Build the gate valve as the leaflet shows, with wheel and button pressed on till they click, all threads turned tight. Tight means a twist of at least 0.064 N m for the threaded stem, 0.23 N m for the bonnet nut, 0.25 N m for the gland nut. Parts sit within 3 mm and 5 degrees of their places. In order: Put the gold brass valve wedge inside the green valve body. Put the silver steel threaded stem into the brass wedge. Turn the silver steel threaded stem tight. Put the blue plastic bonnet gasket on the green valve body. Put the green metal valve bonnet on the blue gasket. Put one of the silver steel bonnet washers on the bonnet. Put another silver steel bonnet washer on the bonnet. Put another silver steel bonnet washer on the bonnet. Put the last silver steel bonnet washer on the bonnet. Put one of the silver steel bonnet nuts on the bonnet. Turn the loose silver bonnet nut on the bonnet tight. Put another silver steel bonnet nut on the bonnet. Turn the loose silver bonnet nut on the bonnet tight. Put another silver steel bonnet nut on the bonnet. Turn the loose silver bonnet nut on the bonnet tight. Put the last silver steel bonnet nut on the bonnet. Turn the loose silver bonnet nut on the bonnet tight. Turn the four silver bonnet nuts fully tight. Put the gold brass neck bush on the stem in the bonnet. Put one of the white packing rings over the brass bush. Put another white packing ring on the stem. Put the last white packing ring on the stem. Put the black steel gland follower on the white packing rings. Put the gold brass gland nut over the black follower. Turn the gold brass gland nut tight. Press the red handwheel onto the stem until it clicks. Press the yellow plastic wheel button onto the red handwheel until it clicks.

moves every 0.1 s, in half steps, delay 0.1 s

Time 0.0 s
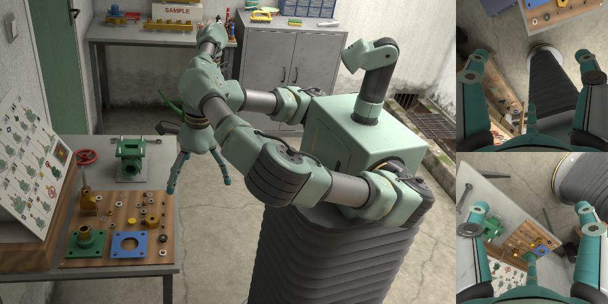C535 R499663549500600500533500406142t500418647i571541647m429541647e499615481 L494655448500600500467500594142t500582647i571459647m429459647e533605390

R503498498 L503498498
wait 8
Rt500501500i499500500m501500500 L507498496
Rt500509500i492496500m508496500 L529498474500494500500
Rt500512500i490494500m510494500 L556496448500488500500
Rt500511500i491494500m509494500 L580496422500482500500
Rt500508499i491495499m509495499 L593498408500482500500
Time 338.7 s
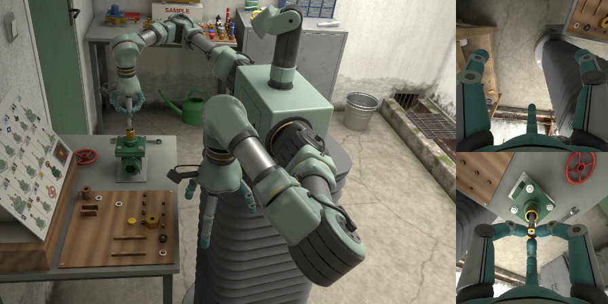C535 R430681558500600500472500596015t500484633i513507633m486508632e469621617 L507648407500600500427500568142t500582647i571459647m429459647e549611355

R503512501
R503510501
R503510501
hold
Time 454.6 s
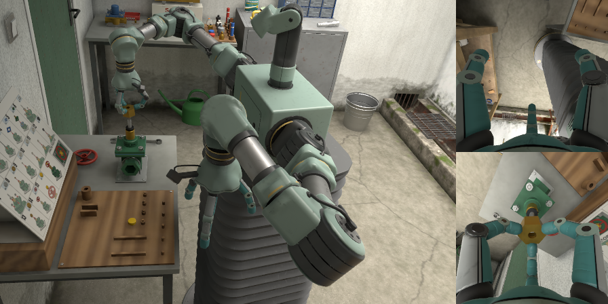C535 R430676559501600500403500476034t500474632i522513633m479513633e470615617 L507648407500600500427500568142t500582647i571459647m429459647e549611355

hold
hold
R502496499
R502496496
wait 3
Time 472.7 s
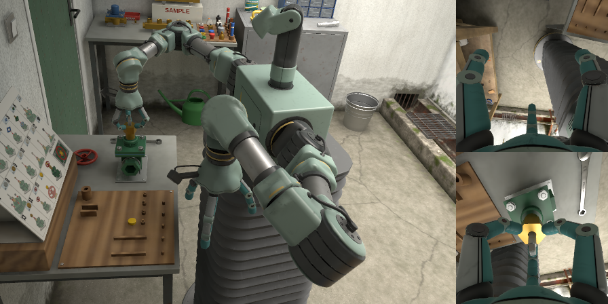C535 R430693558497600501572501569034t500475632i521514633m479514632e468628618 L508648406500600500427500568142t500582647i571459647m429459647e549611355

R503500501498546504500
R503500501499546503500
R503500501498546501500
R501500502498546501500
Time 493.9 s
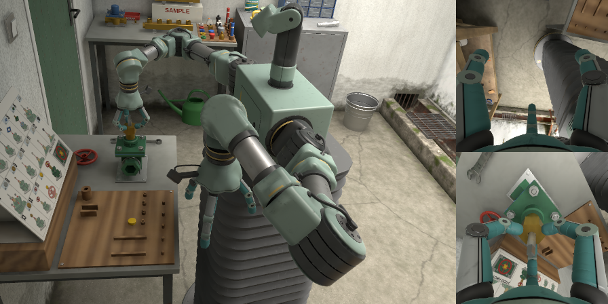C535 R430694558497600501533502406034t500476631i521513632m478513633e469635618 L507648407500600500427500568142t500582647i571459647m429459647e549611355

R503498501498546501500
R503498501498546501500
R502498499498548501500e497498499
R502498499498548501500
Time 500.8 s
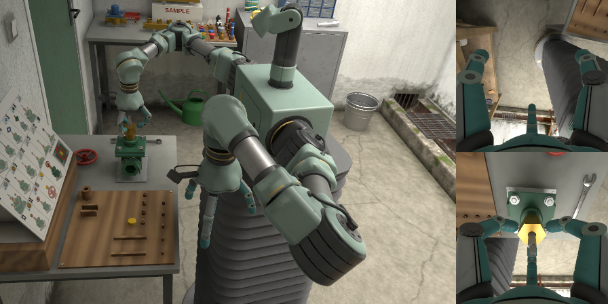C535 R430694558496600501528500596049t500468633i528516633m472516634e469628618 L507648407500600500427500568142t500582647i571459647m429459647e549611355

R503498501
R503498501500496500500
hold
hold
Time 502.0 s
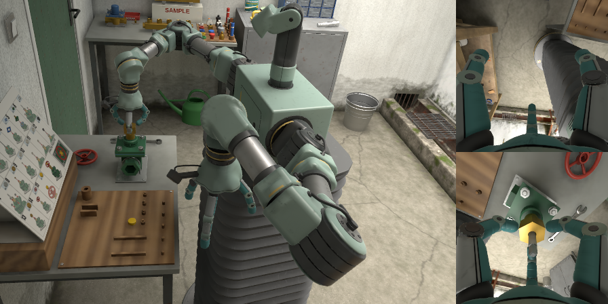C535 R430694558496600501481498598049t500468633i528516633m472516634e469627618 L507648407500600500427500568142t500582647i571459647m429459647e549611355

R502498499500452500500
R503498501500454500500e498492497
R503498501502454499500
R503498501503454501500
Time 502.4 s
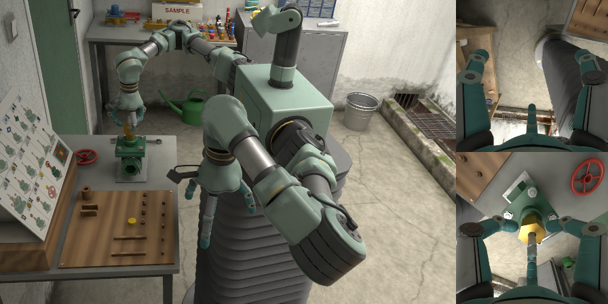C535 R430694558496600500453498588049t500468633i528516633m472516634e469627618 L507648407500600500427500568142t500582647i571459647m429459647e549611355

R503498501503454501500
R503496501503454501500
R503496501502454499500
R502496499502454499500
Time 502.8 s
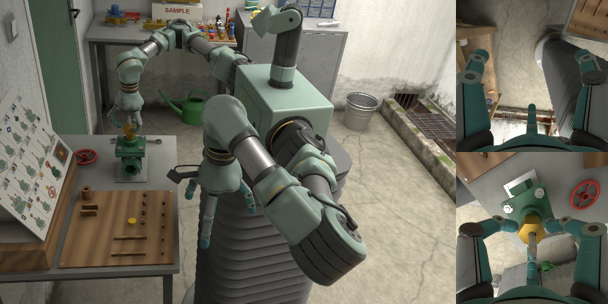C535 R430694559496600501427496569049t500468633i528516633m472516634e469626618 L507648407500600500427500568142t500582647i571459647m429459647e549611355

R502498499502454499500
R502498499502452499500
R503498501502452499500
R503498501500454500500t500504499i496498499m503498499
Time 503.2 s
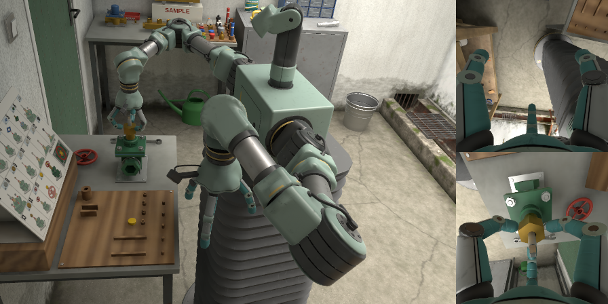C535 R430694558496600501412496548049t500468633i528516633m472516634e469625618 L507648407500600500427500568142t500582647i571459647m429459647e549611355

R503496501500456500500t500505499m504498499
R503496501500456500500
R502498499503456501500t500502500i496498500m505497500
R502498499503458501500t500504500i496498500m504497500
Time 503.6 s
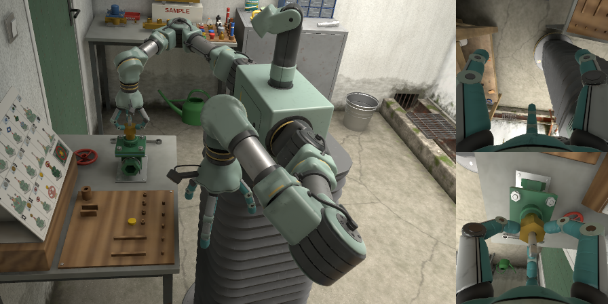C535 R430694558496600500402496518041t500472632i525514632m475514633e469625618 L507648407500600500427500568142t500582647i571459647m429459647e549611355

R502498499503458501500t500507500i496498500m504497500
R503498501502460499500t500502500i496497500m501500500
R503498501500472500500t500502498i496497498m505498497
R500498500500486500500t500506495i490493493m512494492
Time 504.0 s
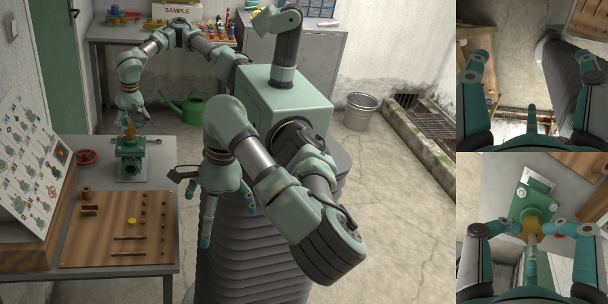C535 R430694558496600501400496492035t500475633i522513633m477512633e469624618 L508648407500600500427500568142t500582647i571459647m429459647e549611355

Rt500511493i485491489m517492489
Rt500509496i488492492m514494493
Rt500510495i487492491m515494492
Rt500511494i486491490m517493491
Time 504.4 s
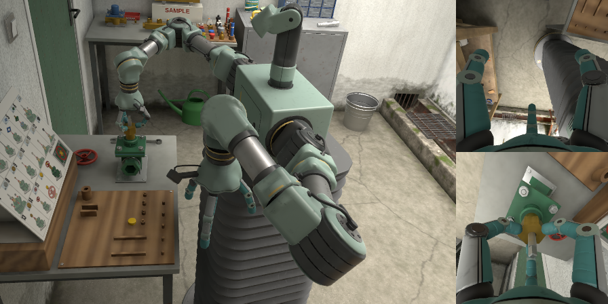C535 R430694558496600500401496488035t500474632i522513633m478511632e469624618 L507648407500600500427500568142t500582647i571459647m429459647e549611355

Rt500509496i488492492m514495493
R503496501500504500500
R503496501500516500500e495494496
R503498501498532501500
R503498501498542501500
R503498501498546501500
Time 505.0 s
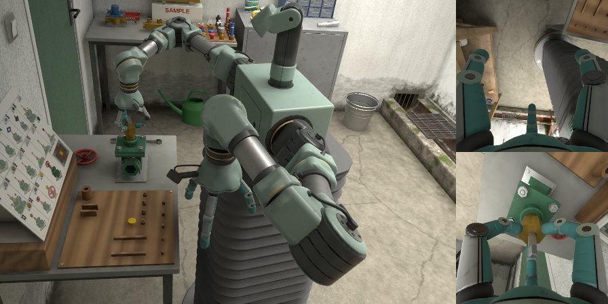C535 R430694558497600501400497500035t500475633i522513633m478512632e469624618 L507648407500600500427500568142t500582647i571459647m429459647e549610355

R503498501498548501500
R502498499498548501500
R502498499498546501500
R502498499498546501500
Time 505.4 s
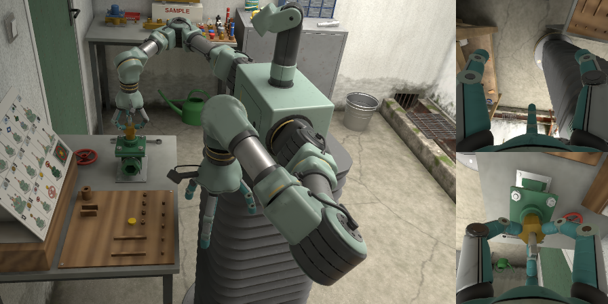C535 R430694558496600501405496530035t500475633i522513633m478512632e469625618 L507648407500600500427500568142t500582647i571459647m429459647e549610355

R503498501498546501500
R503498501498546501500
R503498501498546501500i487492491m514496493
R503498501498546501500
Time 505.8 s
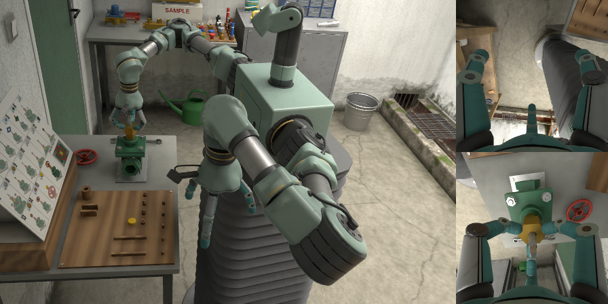C535 R430694558497600501417497555035t500475633i522513633m478512632e469626618 L507648407500600500427500568142t500582647i571459647m429459647e549610355

R503498501498548501500
R502498499498548501500
R500496500497546502500
R500496500497546502500
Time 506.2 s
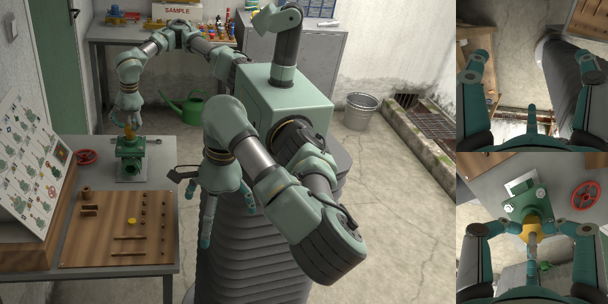C535 R430694558497600501437497577035t500475633i522513633m478512632e469626618 L507648407500600500427500568142t500582647i571459647m429459647e549610355

R501496502498546501500
R502498499498546501500t500509494i486491490m515496493
R502498499499546503500i487492491m514496494e499496498
R503498501499546503500
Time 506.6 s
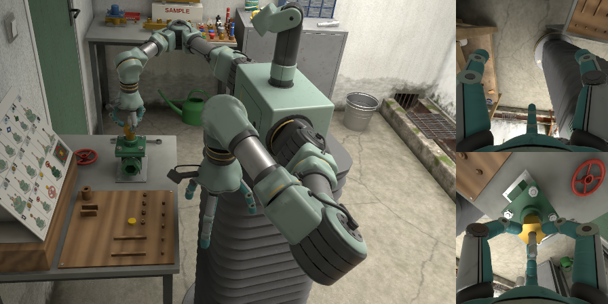C535 R430694558497600501458498591035t500475633i522513633m478512632e469627618 L508648407500600500427500568142t500582647i571459647m429459647e549610355

R501496502498546501500t500510494i485491489m516495493
R501496502497548499500t500511493i483490487m517494491
R500496500498548501500t500509495i486492491m513496494
R501496502498548501500i486491490m515496493
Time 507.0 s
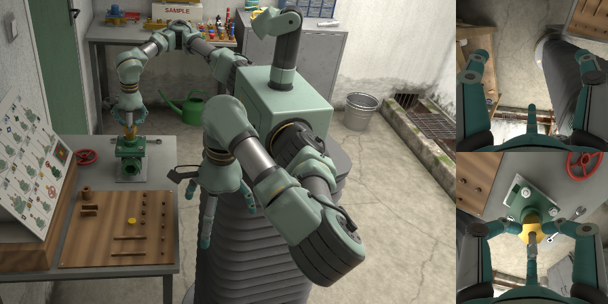C535 R430694558497600501489498599035t500475633i522513633m478512632e469627618 L507648407500600500427500568142t500582647i571459647m429459647e549611355

R501496502498546501500t500511494i484491489m516495492
R501496502497546502500t500512493i483490487m518494491
R500496500498546501500t500513492i482489486m519494490
R501496502499546503500
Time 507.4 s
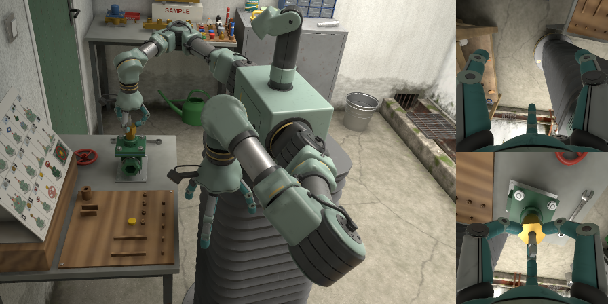C535 R430694558497600501515499599035t500474633i522513633m478512632e469628618 L507648407500600500427500568142t500582647i571459647m429459647e549611355

R501496502498546501500
R501496502499546503500
R501496502498548501500
R501496502498548501500
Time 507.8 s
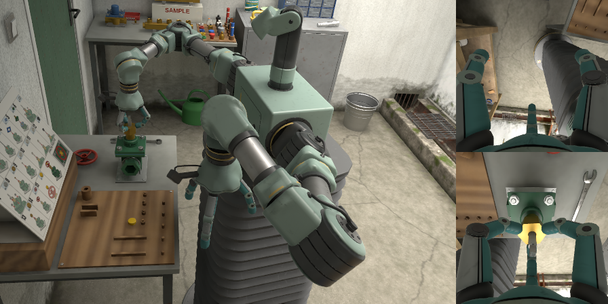C535 R430694558497600502545500589035t500475633i522513633m478512632e468629618 L507648406500600500427500568142t500582647i571459647m429459647e549611355

R501496502497546502500
R501496502498546504500
R501496502499546503500
R501496502498546501500
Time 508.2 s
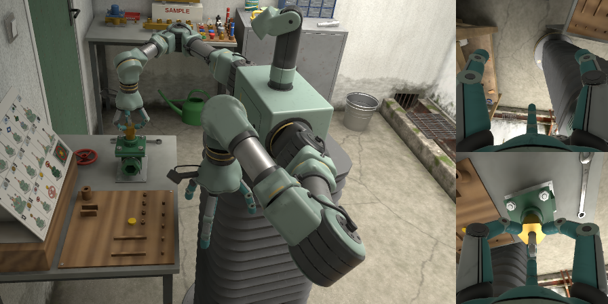C535 R430694558496600501569501572034t500475633i522513633m478512632e469630618 L507648407500600500427500568142t500582647i571459647m429459647e549611355

R501496502498546501500
R501496502498546501500
R501496502498548501500
R501496502498548501500e497500499
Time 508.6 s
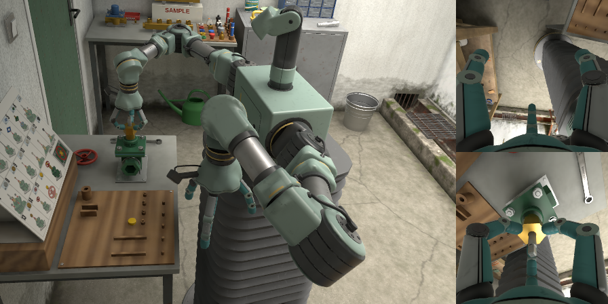C535 R430694558497600502585502553034t500475633i522513633m478512632e468630618 L507648407500600500427500568142t500582647i571459647m429459647e549611355

R503496501499546503500
R503496501499546503500
R503496501498546501500
R503496501498548501500t500511493i484490488m517496492
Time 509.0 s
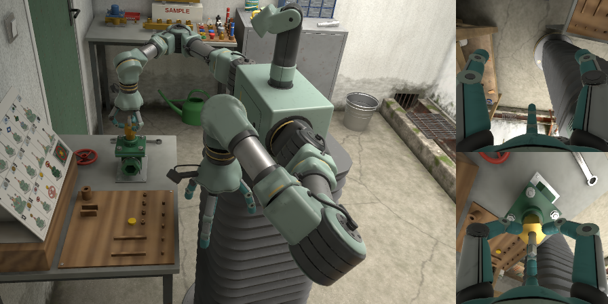C535 R430694558497600502597503523034t500475633i522513633m478512633e468631618 L507648407500600500427500568142t500582647i571459647m429459647e549611355

R503496501498546501500t500509494i487491490m514498494
R503496501498546501500
R504498502498546501500
R504498502498544501500t500508495
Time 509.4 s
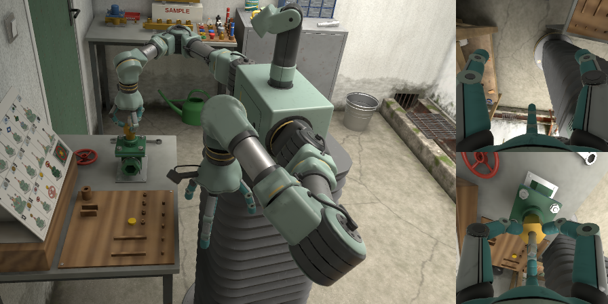C535 R430694558497600501600503494034t500475632i522513633m479512633e468632618 L507648407500600500427500568142t500582647i571459647m429459647e549611355

R504498502498530501500t500509494i485490489m516497493
Rt500511493i483489487m517496491
R504498502500504500500t500512492i481489486m519495490
hold
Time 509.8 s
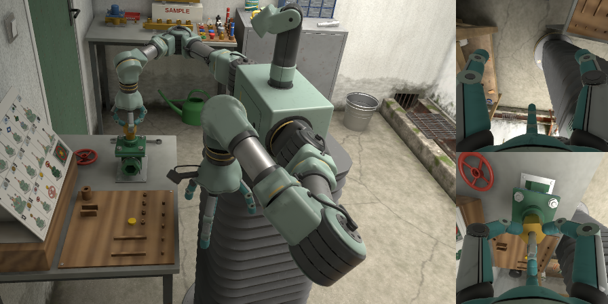C535 R430694558497600501597503477034t500476632i522513632m479512633e469632618 L507648406500600500427500568142t500582647i571459647m429459647e549611355

hold
R503496501500516500500i482488486
R503496501498532501500
R503496501498544501500
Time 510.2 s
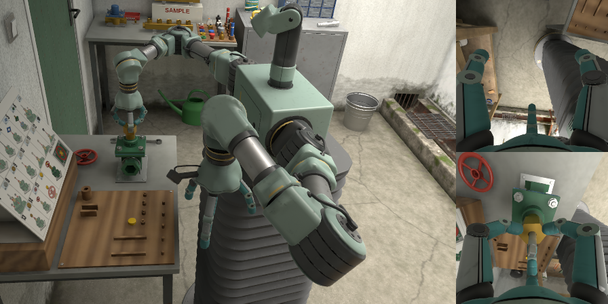C535 R430694558497600501596503471034t500476632i522513632m478512633e468632618 L507648407500600500427500568142t500582647i571459647m429459647e549611355

R504496502499546503500t500510494i483489488m517496492e497500499
R504496502499546503500t500509495i485490490m516497493
R503498501498546501500t500510494i484490488m517497492
R503498501498546501500t500511493i482489487m519496490
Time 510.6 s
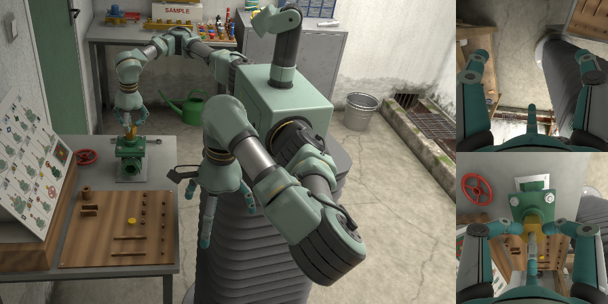C535 R430694558497600501586503449034t500476632i522514632m478513633e469633618 L507648407500600500427500568142t500582647i571459647m429459647e549611355

R503498501498546501500t500510494i483489488m517496491
R503498501498546501500t500507495i486491490m514498493
R503498501498546501500t500508495m515497493
R503498501498546501500m514498493
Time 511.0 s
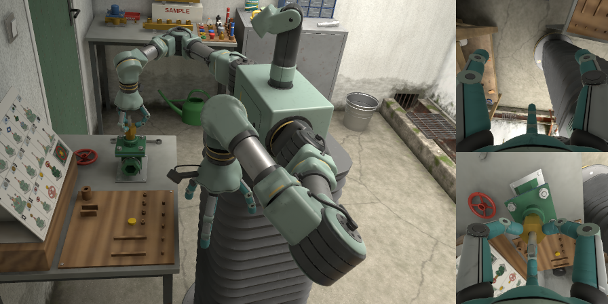C535 R430694558497600501565503424034t500476632i522513632m479513633e469634618 L507648407500600500427500568142t500582647i571459647m429459647e549611355

R503498501498546501500
R504498500498548501500t500507495
R504498500498548501500
R503498501498546501500
